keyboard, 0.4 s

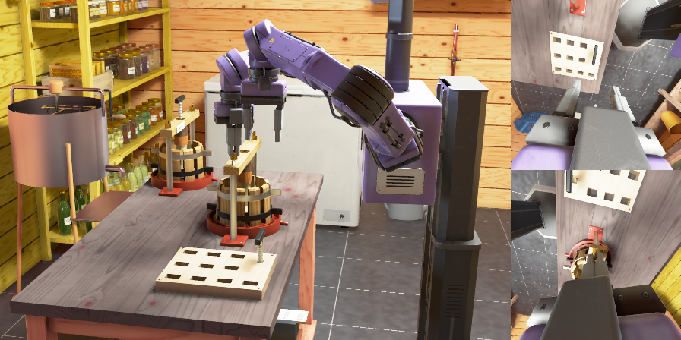R -53 453 1695, 0 100 0, -98 0 -19, 5. L 19 371 1524, 0 100 0, 98 0 -19, 56. Base. Camera 712, 0 28 96, 100 0 0

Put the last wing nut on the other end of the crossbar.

R> w4 x5
